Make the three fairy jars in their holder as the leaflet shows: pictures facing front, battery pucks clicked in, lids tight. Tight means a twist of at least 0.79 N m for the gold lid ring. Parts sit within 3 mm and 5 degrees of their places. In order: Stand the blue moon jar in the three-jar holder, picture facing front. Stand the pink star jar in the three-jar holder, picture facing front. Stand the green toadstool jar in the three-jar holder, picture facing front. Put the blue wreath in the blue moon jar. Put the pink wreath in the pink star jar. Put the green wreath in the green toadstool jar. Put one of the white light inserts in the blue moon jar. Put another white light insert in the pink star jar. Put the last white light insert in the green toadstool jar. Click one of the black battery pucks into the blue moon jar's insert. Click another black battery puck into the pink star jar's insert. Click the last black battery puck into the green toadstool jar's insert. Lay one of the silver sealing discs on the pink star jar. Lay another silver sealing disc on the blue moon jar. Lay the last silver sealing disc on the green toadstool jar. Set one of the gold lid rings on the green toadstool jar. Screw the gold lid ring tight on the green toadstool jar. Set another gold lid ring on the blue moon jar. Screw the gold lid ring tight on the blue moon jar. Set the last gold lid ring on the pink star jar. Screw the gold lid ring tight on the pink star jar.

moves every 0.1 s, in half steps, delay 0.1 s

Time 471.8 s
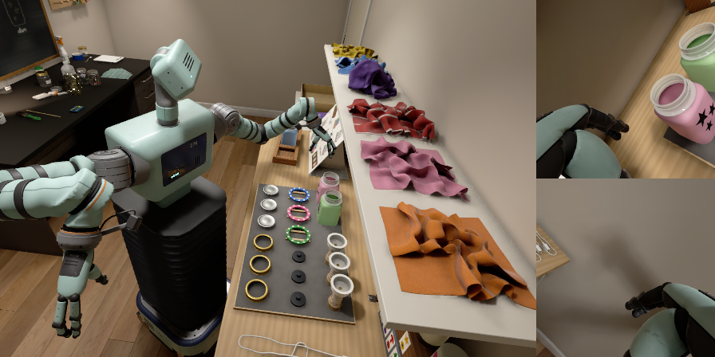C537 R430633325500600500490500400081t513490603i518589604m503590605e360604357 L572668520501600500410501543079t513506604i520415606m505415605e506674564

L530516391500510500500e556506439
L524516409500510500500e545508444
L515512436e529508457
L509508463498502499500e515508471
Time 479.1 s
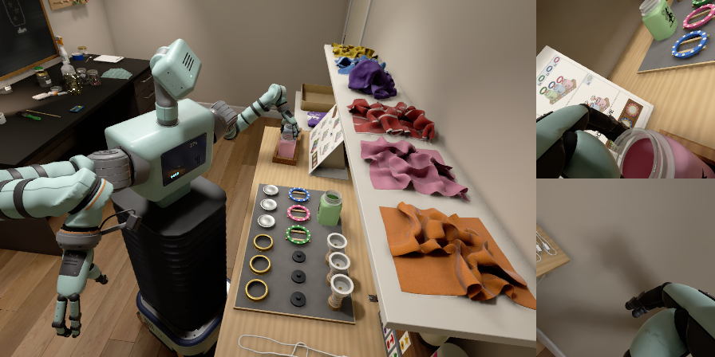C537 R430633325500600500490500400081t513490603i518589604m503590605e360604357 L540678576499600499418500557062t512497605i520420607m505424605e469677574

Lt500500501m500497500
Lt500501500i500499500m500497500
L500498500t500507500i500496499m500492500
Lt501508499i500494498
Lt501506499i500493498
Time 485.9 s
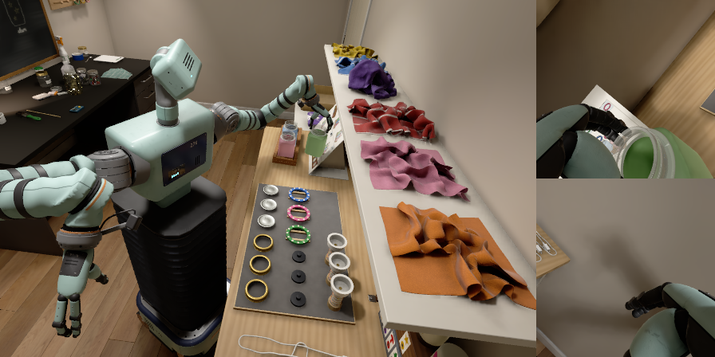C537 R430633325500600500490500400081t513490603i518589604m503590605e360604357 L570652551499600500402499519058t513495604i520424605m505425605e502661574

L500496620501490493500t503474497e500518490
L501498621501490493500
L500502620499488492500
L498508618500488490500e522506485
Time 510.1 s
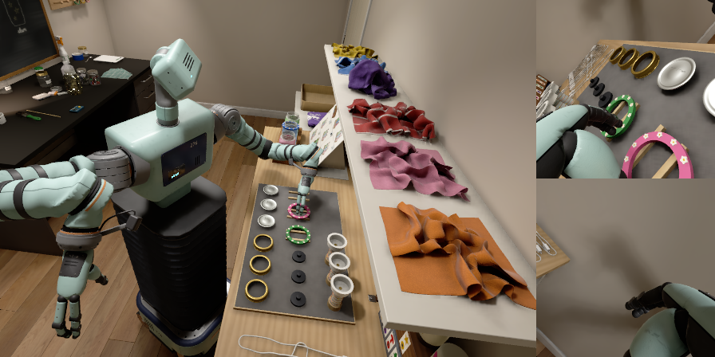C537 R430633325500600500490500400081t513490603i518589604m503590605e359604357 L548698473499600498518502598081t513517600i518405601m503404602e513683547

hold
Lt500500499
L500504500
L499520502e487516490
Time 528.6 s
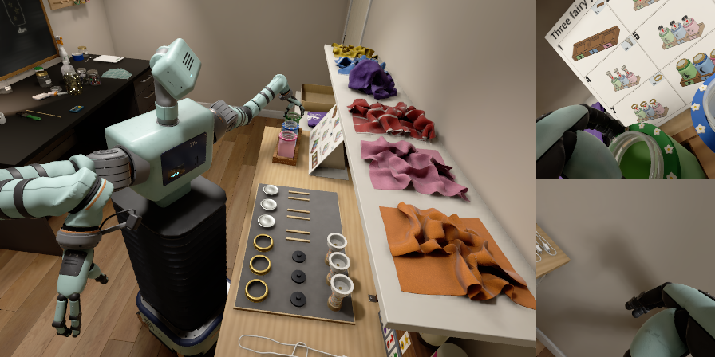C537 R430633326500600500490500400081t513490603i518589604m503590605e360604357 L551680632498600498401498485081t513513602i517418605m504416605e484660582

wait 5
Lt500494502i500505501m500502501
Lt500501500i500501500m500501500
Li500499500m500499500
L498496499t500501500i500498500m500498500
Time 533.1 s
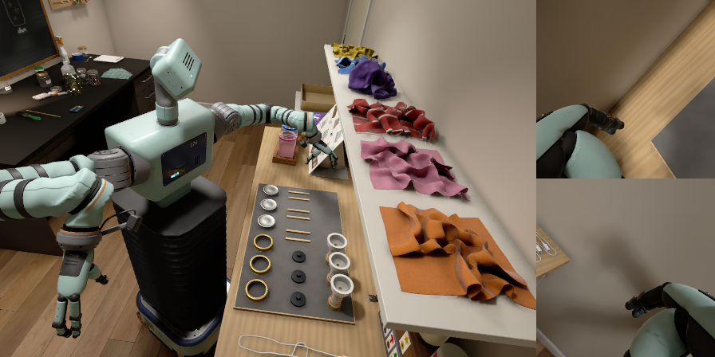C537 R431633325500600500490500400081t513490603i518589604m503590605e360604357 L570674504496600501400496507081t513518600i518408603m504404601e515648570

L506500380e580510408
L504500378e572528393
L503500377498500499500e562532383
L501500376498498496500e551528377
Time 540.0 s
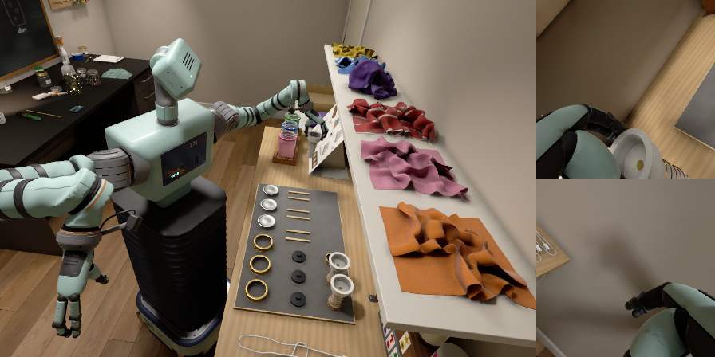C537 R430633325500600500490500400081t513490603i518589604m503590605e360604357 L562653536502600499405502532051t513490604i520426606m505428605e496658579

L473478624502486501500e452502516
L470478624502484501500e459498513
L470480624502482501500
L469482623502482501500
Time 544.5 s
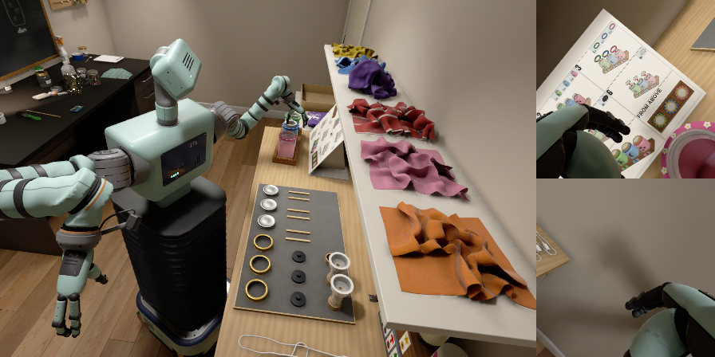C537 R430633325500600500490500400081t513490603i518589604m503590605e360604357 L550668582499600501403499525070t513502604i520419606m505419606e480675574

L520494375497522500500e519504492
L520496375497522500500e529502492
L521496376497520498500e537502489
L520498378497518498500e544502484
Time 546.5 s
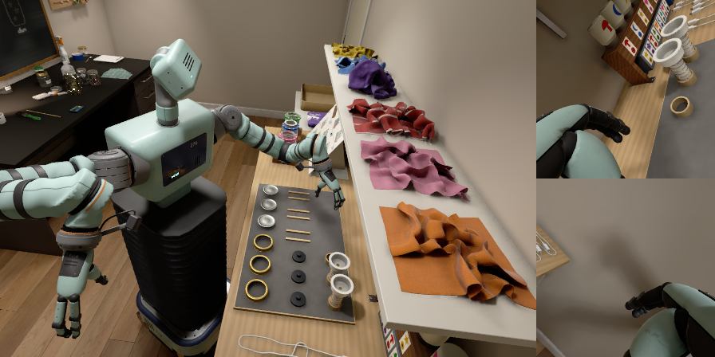C537 R430633325500600500490500400081t513490603i518589604m503590605e359604357 L566672446499600501426499568070t513502604i520419606m505419606e534671523

L501500376e504490388
L501500376497502498500
L500502375497502498500
L498502376497504498500
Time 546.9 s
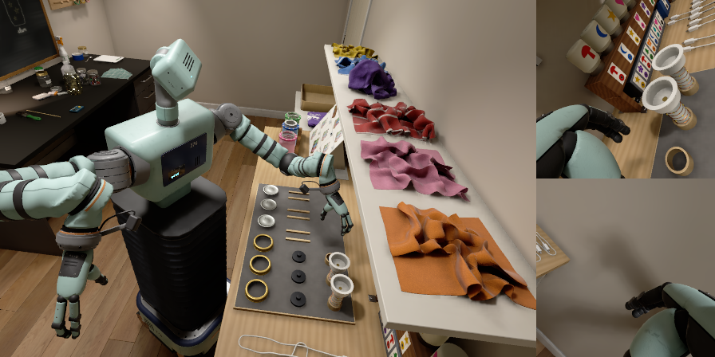C537 R430633325500600500490500400081t513490603i518589604m503590605e359604357 L567673418499600501428499569070t513502604i520419606m505419606e536668498

L498502376
L500504378497502498500
L500504380
L500504388497502498500
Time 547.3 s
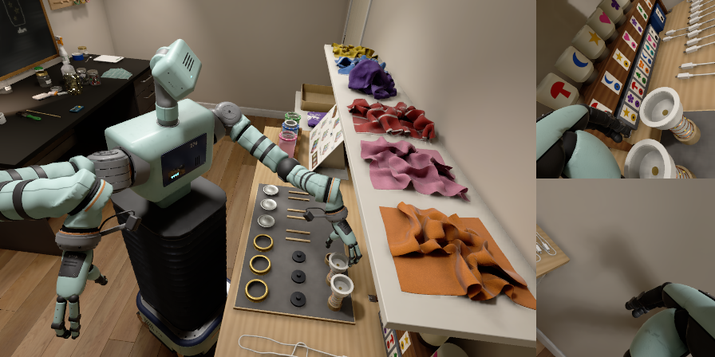C537 R430633325500600500490500400081t513490603i518589604m503590605e359604357 L568675391499600501429498570070t513502604i520419606m505419606e533660476

L498502412
L498498445
L497496475
hold
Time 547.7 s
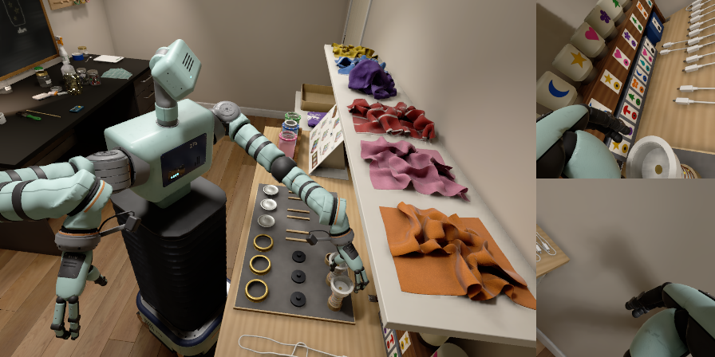C537 R430633325500600500490500400081t513490603i518589604m503590605e359604357 L568677374499600501430499571070t513502604i520419606m505419606e526647460

hold
L500496503
hold
hold
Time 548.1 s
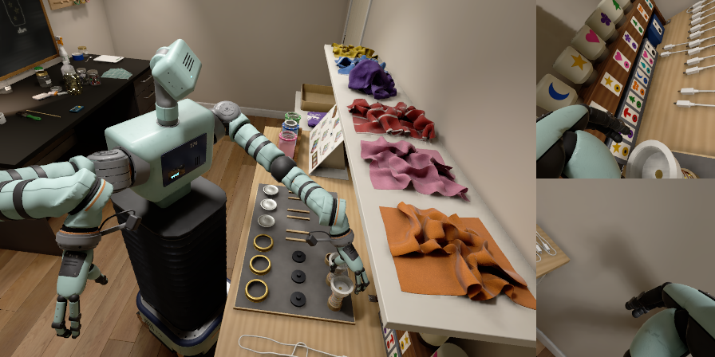C537 R430633325500600500490500400081t513490603i518589604m503590605e359604357 L568676373500600500430500571070t513502604i520419606m505419606e526647459

hold
hold
L499496507
L498496509
hold
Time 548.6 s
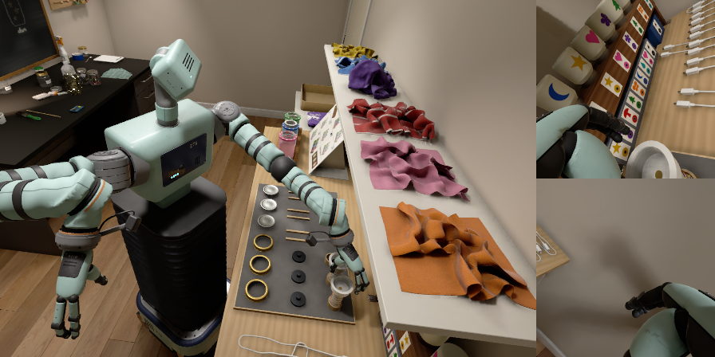C537 R430633325500600500490500400081t513490603i518589604m503590605e359604357 L568676374500600500430500571070t513502604i520419606m505419606e526647459

hold
L496512505t500502500i500498499m500498499
L494526508t500504500i500495500m500496500
L495526506t500504500
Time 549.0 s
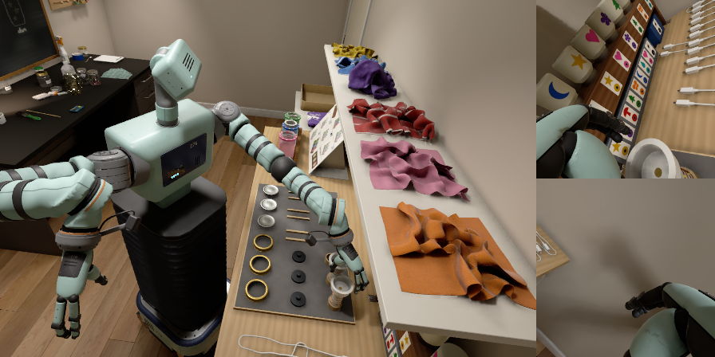C537 R430633325500600500490500400081t513490603i518589604m503590605e359604357 L567678374500600500430500571071t513503604i520419606m505419605e526648460

L499522504
L499510504
hold
hold
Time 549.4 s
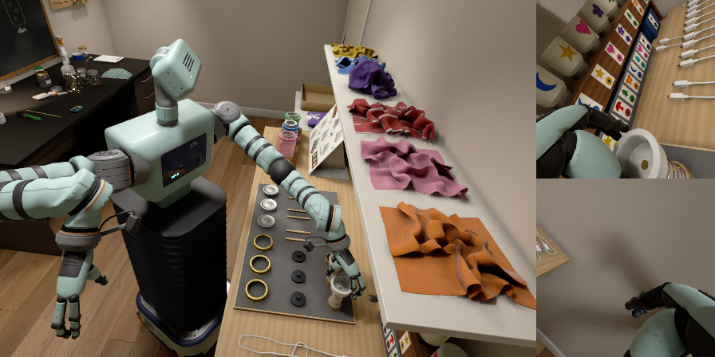C537 R430633325500600500490500400081t513490603i518589604m503590605e359604357 L567683374500600500430500571079t513507604i520415606m505415606e525651460

Lt500497500m500502499
Lt500491500i500505499m500507499
Lt500488500i500509500m500511500
Lt500489500i500509499m500513500
Lt500489499i500509499m500512500
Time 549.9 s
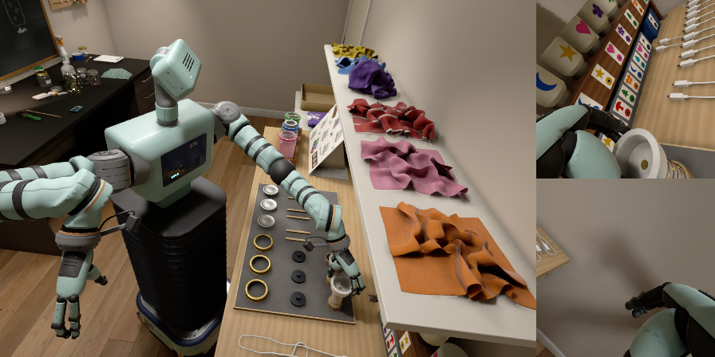C537 R430633325500600500490500400081t513490603i518589604m503590605e359604357 L567683375500600500430500571062t513497605i520422606m505423605e526651461

Lt500497500i500510500m500505500
Li500500501m500500499
Lt500493500i500500501m500501499
Lt501487500i500501500m500503500
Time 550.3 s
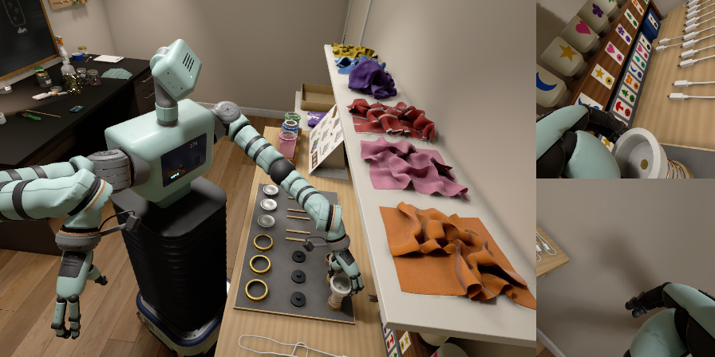C537 R430633325500600500490500400081t513490603i518589604m503590605e359604357 L567683375500600500430500571056t513496604i520426606m505428605e526651461

Li499504500
L499494504t500491500i499505500m500505500
L498476503i499506500
L496458505502502501500
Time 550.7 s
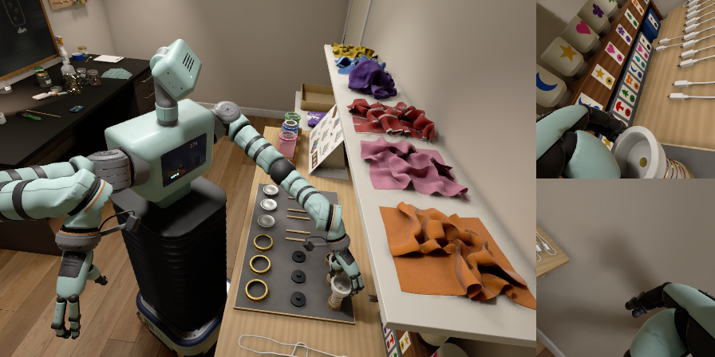C537 R430633325500600500490500400081t513490603i518589604m503590605e359604357 L567682375500600500430500571053t513492605i520425606m505428605e526651461

L488452516505506504500
L475454529506510505500
L457456555506512505500
L444458581506514505500e523544551
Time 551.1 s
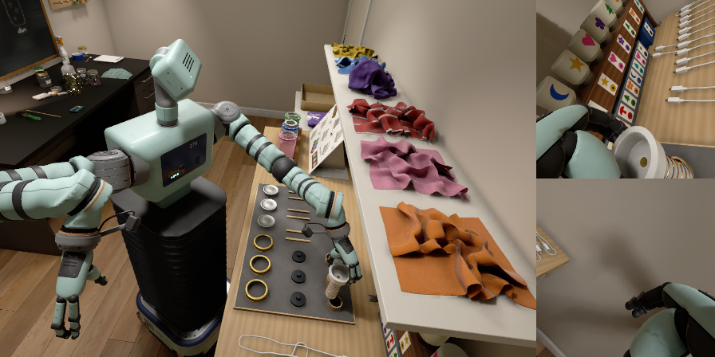C537 R430633325500600500490500400081t513490603i518589604m503590605e359604357 L563673379497600503434496575053t513493605i520426606m505428605e527650462

L446460600506516505500
L452462612505516504500
L463466618503514502500
L473470621503512502500
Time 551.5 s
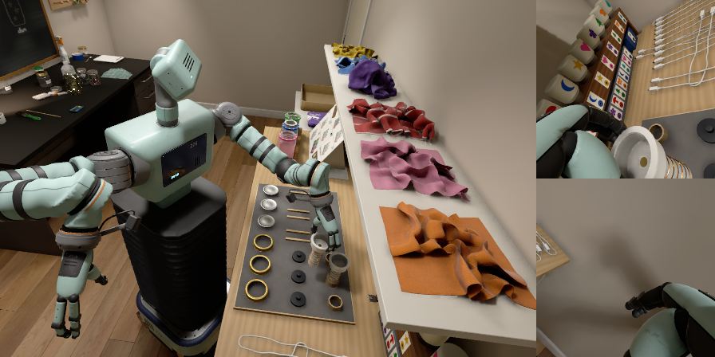C537 R430633325500600500490500400081t513490603i518589604m503590605e359604357 L552665401496600506443493582053t513493605i520426606m505428605e532660475

L483472624503512502500
L489472627503512502500
L492474626502508504500
L496476627502506504500e518486613
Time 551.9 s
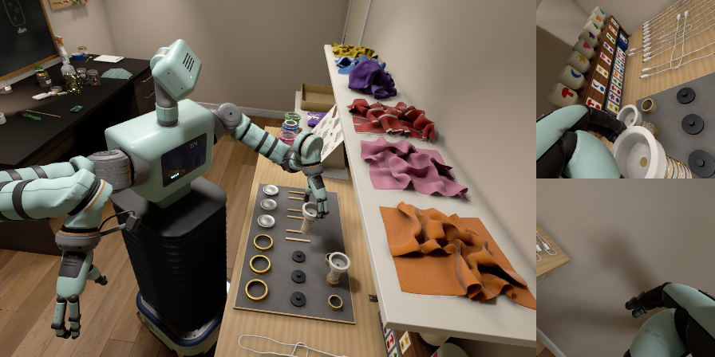C537 R430633325500600500490500400081t513490603i518589604m503590605e359604357 L548659428497600506450493586053t513493605i520426606m505428605e539663496

L499478627502506501500e505488613
L500478625e495486616
L499480627e485486616
L499480627502500501500e473490614
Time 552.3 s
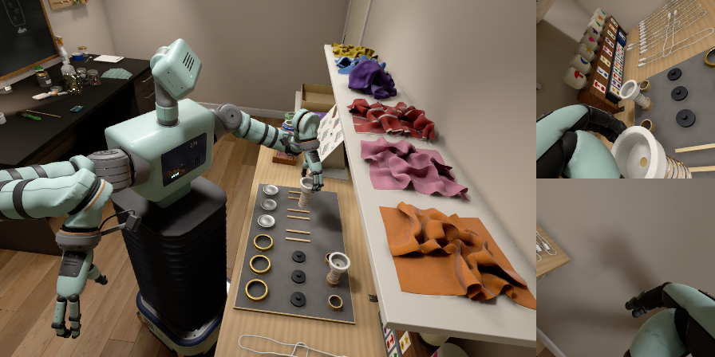C537 R430633325500600500490500400081t513490603i518589604m503590605e359604357 L548654455497600506453493588053t513493605i520426606m505428605e540661522

L502482626500498500500e462492610
L502482626500496500500e453496605
L499482627500492500500e443490605
L498482626500490500500e434488603
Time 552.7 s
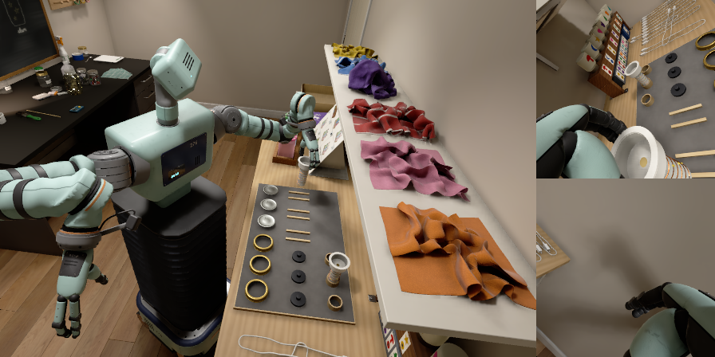C537 R430633325500600500490500400081t513490603i518589604m503590605e359604357 L548651482498600504451495587053t513493605i520426606m505428605e531660546

L496484627500488500500e426488594
L495486626500486500500e418486588
L493484625500482500500e415488575
L490486625500480500500e412488566
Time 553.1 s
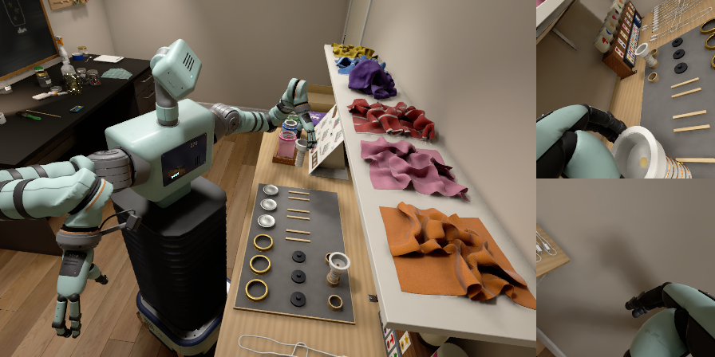C537 R430633325500600500490500400081t513490603i518589604m503590605e359604357 L548648510498600502442497582053t513493605i520426606m505428605e515659567

L489488627500478500500e410484559
L486488627501476498500e413486549
L486488627501472498500e415486540
L486490627500470500500t501491500i500504500e422490530
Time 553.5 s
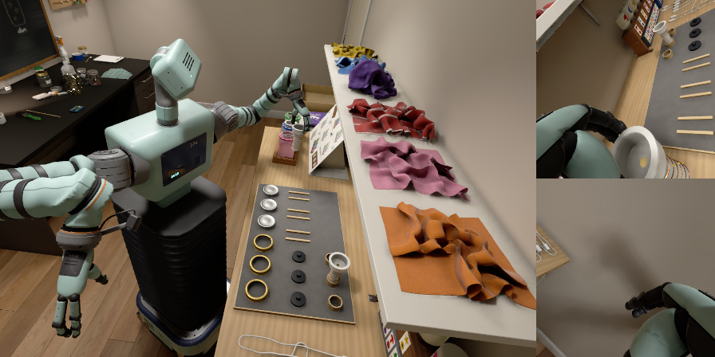C537 R430633325500600500490500400081t513490603i518589604m503590605e360604357 L545646537499600501429498571053t513493605i520426606m505428605e495657579

L484492627500470500500e427488524
L483494624501470498500e435494518
L483498614501472498500e449498510
L483506599501474498500e451500507
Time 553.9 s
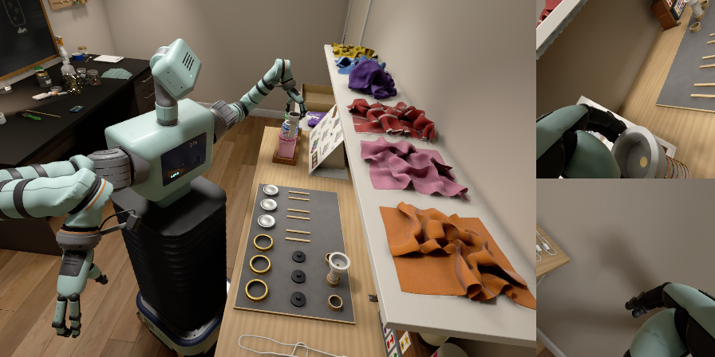C537 R430633325500600500490500400081t513490603i518589604m503590605e360604357 L542645564500600500415500553053t513493605i520426605m505428605e479656585

L488518567501482498500e466508501
L493530538500490500500e483524492
L498548516502494501500e491544483
L499564504e495558473
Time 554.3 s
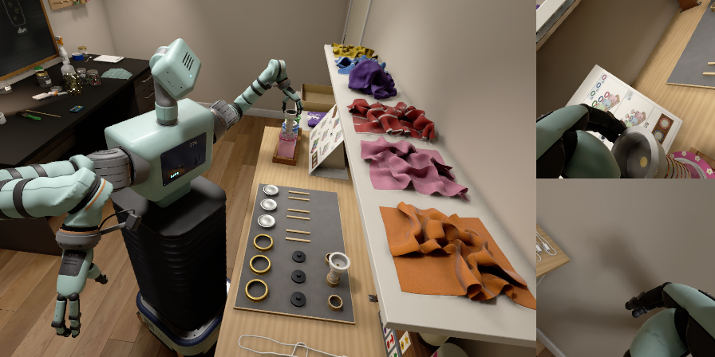C537 R430633325500600500490500400081t513490603i518589604m503590605e360604357 L540650577500600499410500543053t513493605i520426605m505428605e472659584

L500568500
L500562500500500500500
L498550499
L498538499
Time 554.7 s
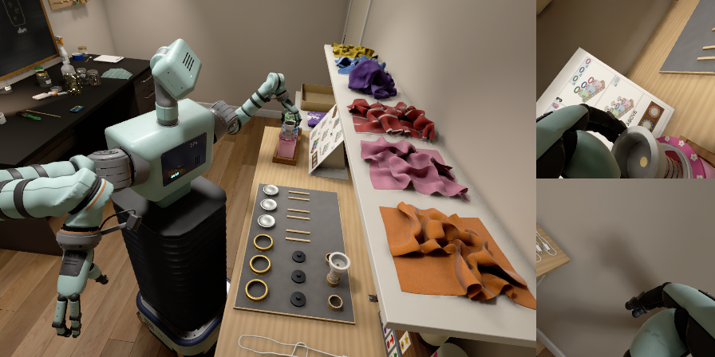C537 R430633325500600500490500400081t513490603i518589604m503590605e360604357 L540665577500600500410500543053t513493605i520426605m505428605e471671578

L499520502e504522482
L499504502
hold
hold
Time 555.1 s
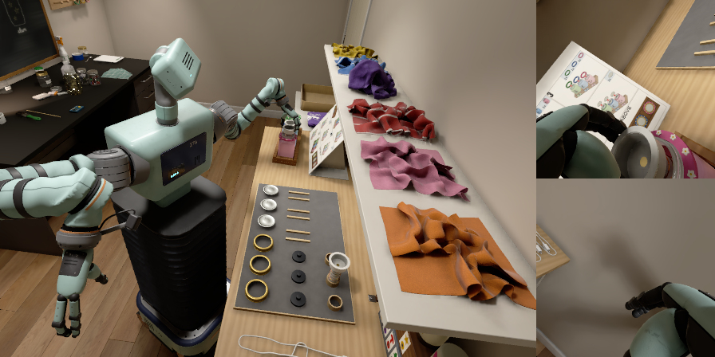C537 R430633325500600500490500400081t513490603i518589604m503590605e359604357 L540670577500600500410500543053t513493605i520426605m505428605e472676574

hold
hold
L498496499
L498496496
hold
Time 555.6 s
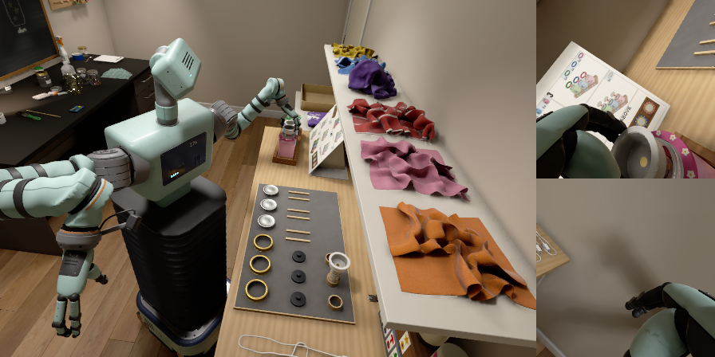C537 R430633325500600500490500400081t513490603i518589604m503590605e359604357 L540669577500600500410500543053t513493605i520426605m505428605e471676574

hold
L500498500
hold
Le491496505
Le478482515
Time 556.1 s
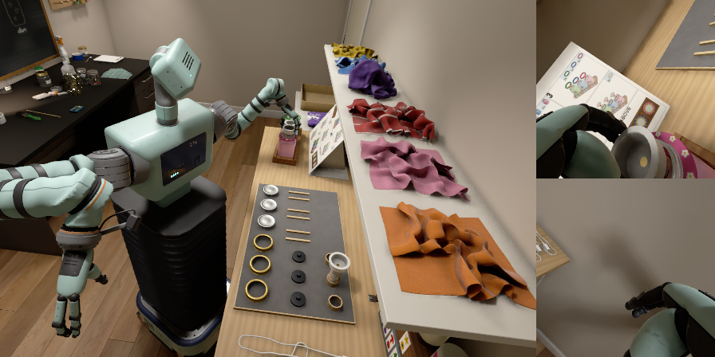C537 R430633325500600500490500400081t513490603i518589604m503590605e359604357 L540670577500600500410500543053t513493605i520426605m505428605e471676574

Le465472521
Le461466523
hold
hold
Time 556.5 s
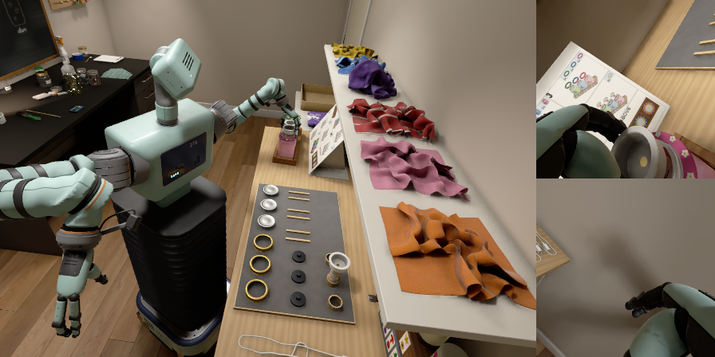C537 R430633325500600500490500400081t513490603i518589604m503590605e359604357 L540670577500600500410499543053t513493605i520426605m505428605e465670579

hold
L500506500504500498500
L499512502507500498500
L499514502506500499500
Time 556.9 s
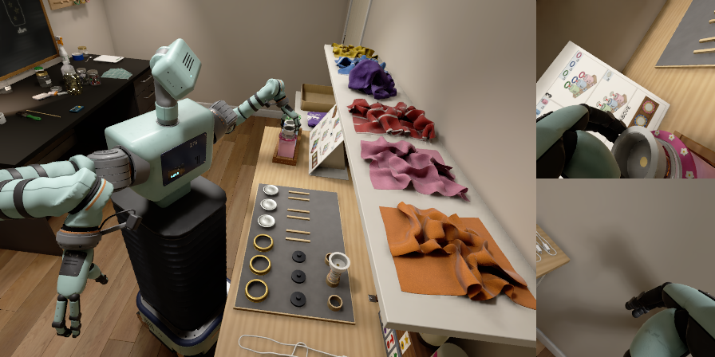C537 R430633325500600500490500400081t513490603i518589604m503590605e360604357 L540671577500600502410499543053t513493605i520426605m505428605e464671578

L500514500
L500510500
hold
hold
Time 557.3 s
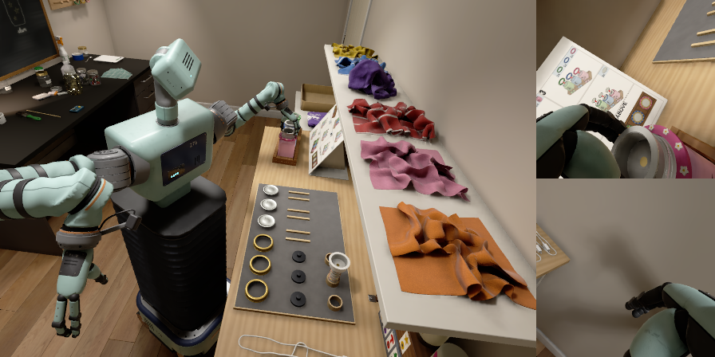C537 R430633325500600500490500400081t513490603i518589604m503590605e360604357 L540674577501600504410499543053t513493605i520426605m505429605e464673577

hold
Lt500495500i500502500m500502500
L499498502t499500500i500500501m500501500
L497502500t500501500i500499500m500499500
L498504499t500502500i500499500m500498500
L498504499t500502500i500498499m500497500
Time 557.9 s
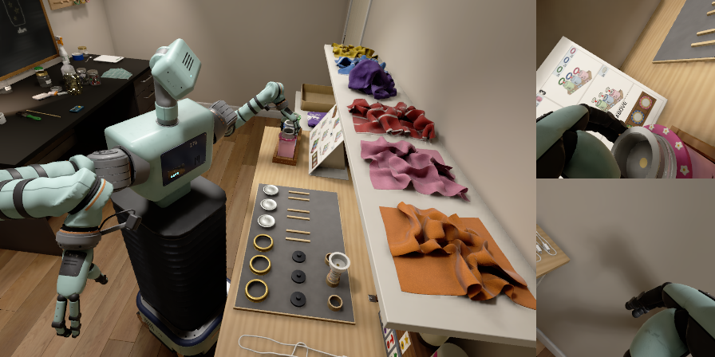C537 R430633325500600500490500400081t513490603i518589604m503590605e360604357 L540674577501600504410499543055t513494605i520425606m505428605e464674576

L498506499t500502500i500497500m500496501
L500508500t500507500i500494500m501490501
L501506498t500506500m501490501
L501488498496502502500i500498500m501493500
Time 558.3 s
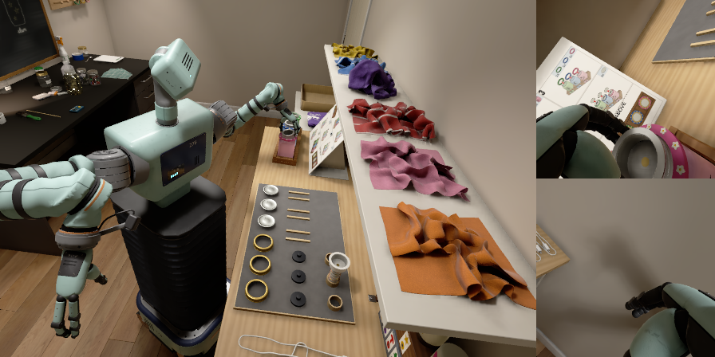C537 R430633325500600500490500400081t513490603i518589604m503590605e360604357 L540675577501600504410499543062t513497605i520421605m505423605e464675576

L502468494493504502500m500499500
L511466470495508503500m500501500
L520472442499512504500m500502500
L531478415502512504500e540480511
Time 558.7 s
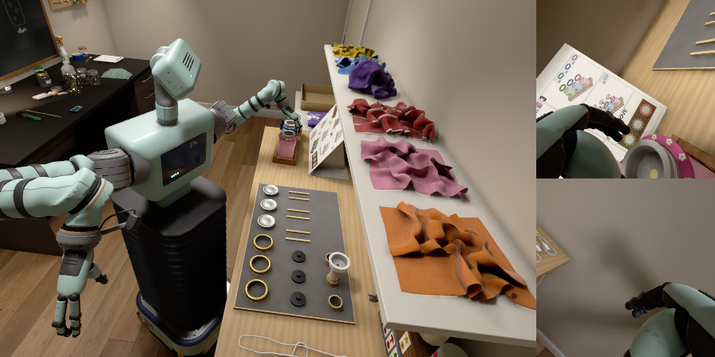C537 R430633325500600500490500400081t513490603i518589604m503590605e360604357 L541671574499600500411499546071t513502605i520419605m506418605e465670579

L537484395502510501500e553490504
L541490387500508500500e560492499
L539494386498508499500e565492495
L535496385498506499500e569490491
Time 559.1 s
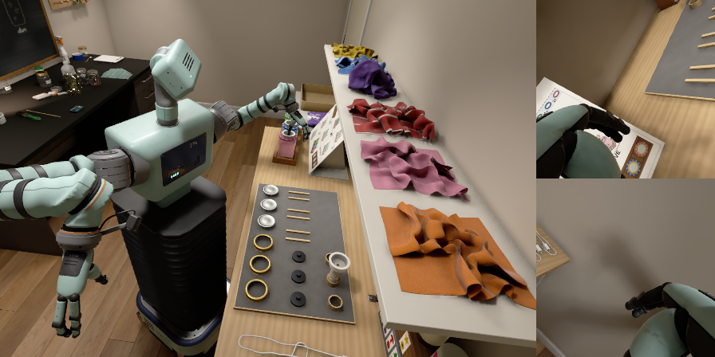C537 R430633325500600500490500400081t513490603i518589604m503590605e360604357 L549668552497600502415496553070t513502605i520419605m506419605e476666581

L533500384498504499500e575490486
L533502384498504499500e579486481
L532502382e581480478
L529502383497500498500e582478470
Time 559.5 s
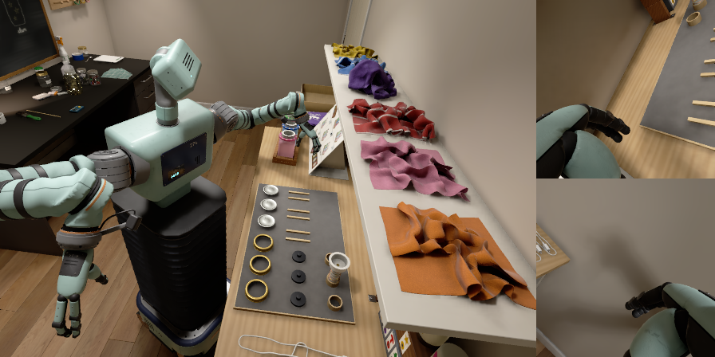C537 R430633325500600500490500400081t513490603i518589604m503590605e360604357 L557668527497600503417496556070t513502605i520419605m506419605e493662578

L526504383497498498500e584476465
L523504381497496498500e588468457
L520502381497494498500e588468447
L517502381497492498500e585474437
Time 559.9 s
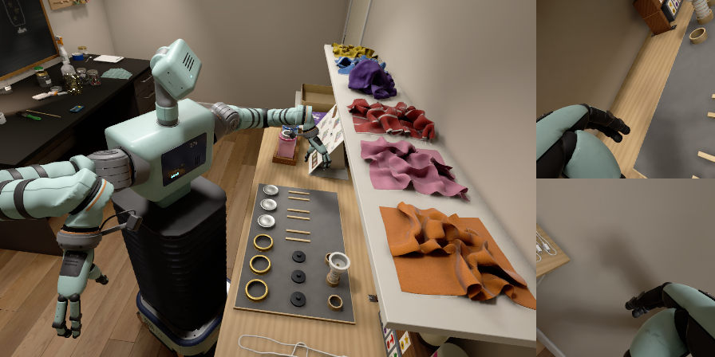C537 R431633325500600500490500400081t513490603i518589604m503590605e360604357 L564670500497600503416496554070t513502605i520419605m506419605e512655571

L515504382497492498500e583488418
L511502379497490498500e578504401
L510502378497488498500e570516389
L508502377497486498500e560522379
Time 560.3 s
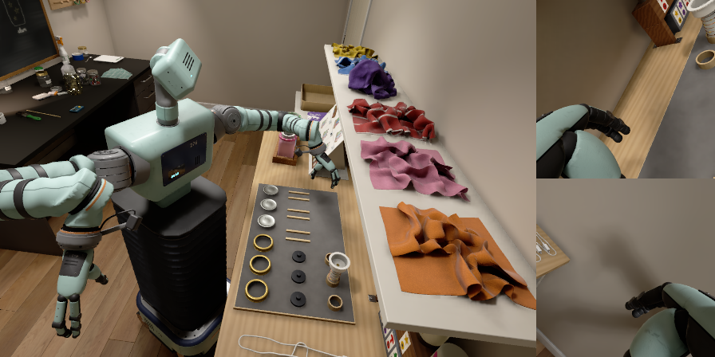C537 R430633325500600500490500400081t513490603i518589604m503590605e359604357 L567672474498600502413497548070t513502605i520419605m506419605e531651553

L506502377497484498500e548520372
L503502377497484498500e535516369
L500502378497484498500
L500502378497482498500
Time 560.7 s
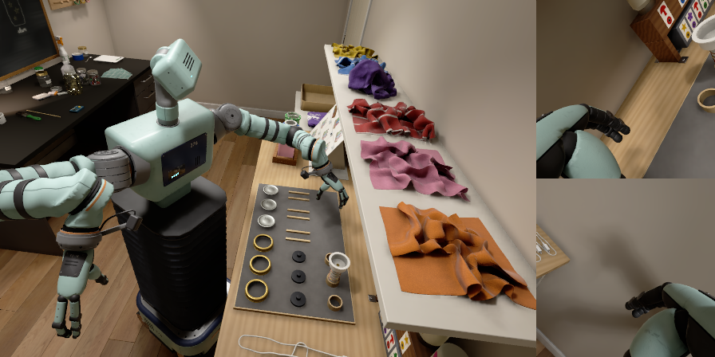C537 R431633325500600500490500400081t513490603i518589604m503590605e359604357 L569673447498600501407498538070t513502605i520419605m506419605e542655526

L500500378497482498500
L498502376498482496500
L497504378500482497500
L496502382498480499500
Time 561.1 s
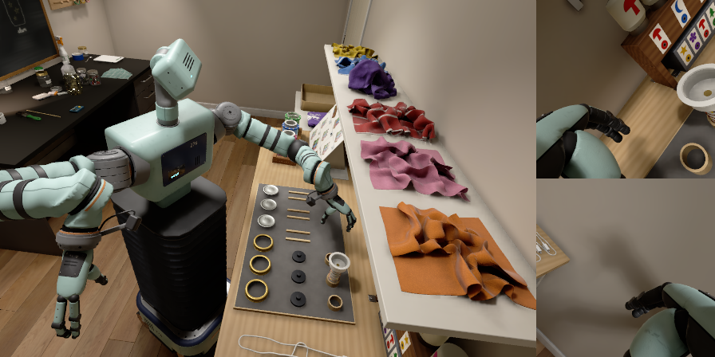C537 R430633325500600500490500400081t513490603i518589604m503590605e359604357 L570675420499600501403499524070t513502605i520419605m506419605e543654497

L495502394497482498500
L495500419498488496500
L495498448497492498500
L497498475
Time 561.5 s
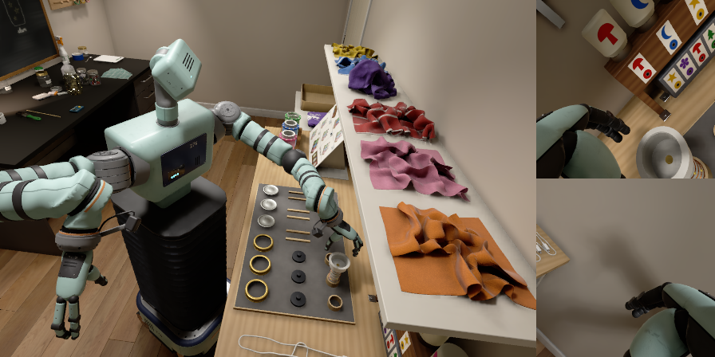C537 R430633325500600500490500400081t513490603i518589604m503590605e359604357 L570676397499600501401499511070t513502605i520419605m506419605e536648473

L498496493498500499500
L499496502
hold
hold
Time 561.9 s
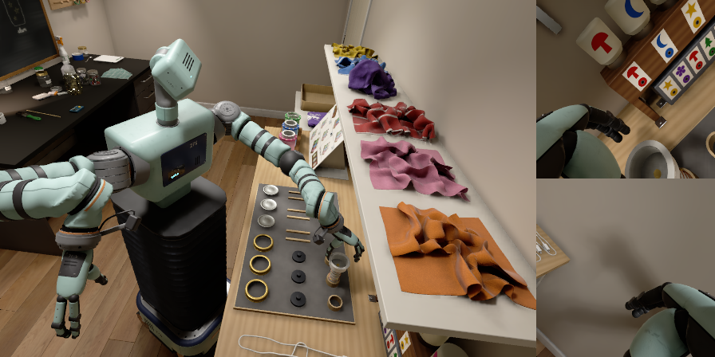C537 R430633325500600500490500400081t513490603i518589604m503590605e359604357 L570676394500600500400500510070t513502605i520419605m506419605e534647469

hold
L499498504
hold
hold
hold
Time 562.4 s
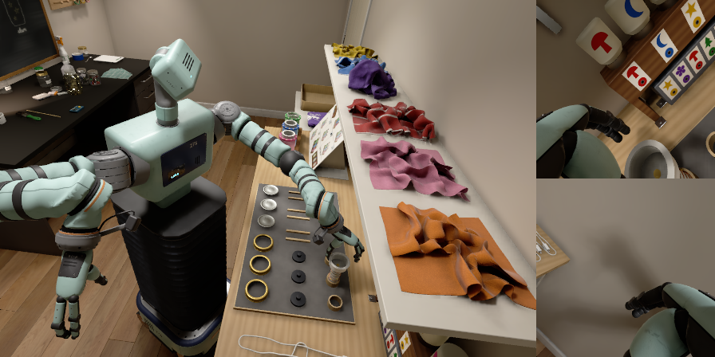C537 R430633325500600500490500400081t513490603i518589604m503590605e359604357 L570676394500600500400500510070t513502605i520419605m506419605e534647469

L496510505t500505500i500496500m500496500
L493524505
L495528503
L498522503
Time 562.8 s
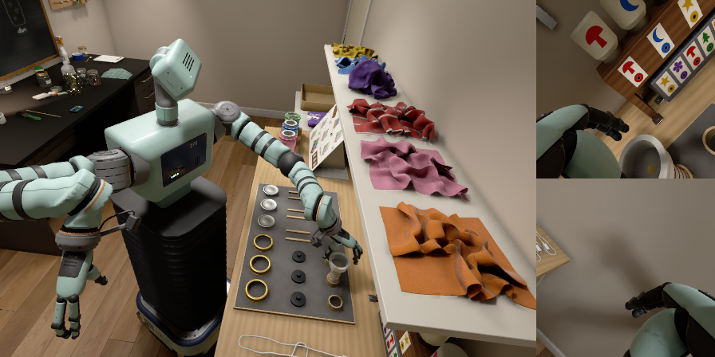C537 R430633325500600500490500400081t513490603i518589604m503590605e359604357 L569680394500600500400500510078t513506604i520415605m506416605e534649470

L499512504
hold
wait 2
Lt500494500i500505500m500505500
Lt500488500i500511500m500511500
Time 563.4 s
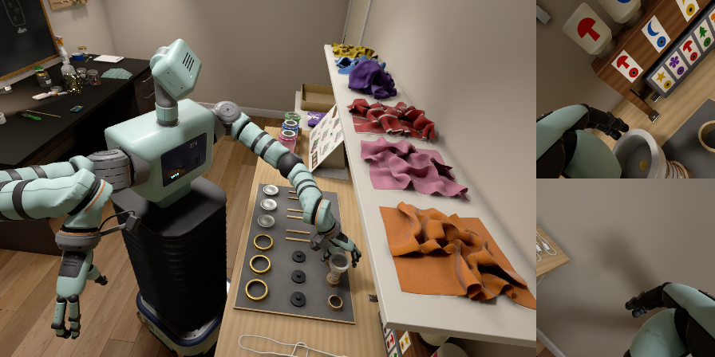C537 R430633325500600500490500400081t513490603i518589604m503590605e359604357 L569683394500600500400500510079t513507604i520415605m506415605e533651470

Lt500488500i500511500m500512500
Lt500489500i500510500m500512500
Lt500488500i500511500m500512500
Lt500497500i500499500m499500500
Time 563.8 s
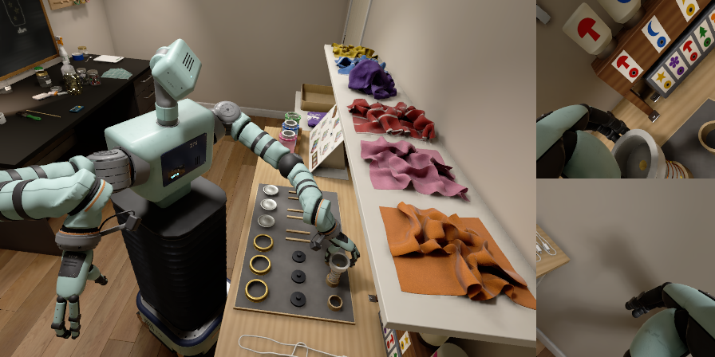C537 R430633325500600500490500400081t513490603i518589604m503590605e359604357 L569683394500600500400500510057t513496605i520426606m506427605e533651470

Lt500493500i499500500m500499500
Lt501488500i499501500m500501499
L499484504t501490500i499504500
L499464504t501491500i499506500m500506499
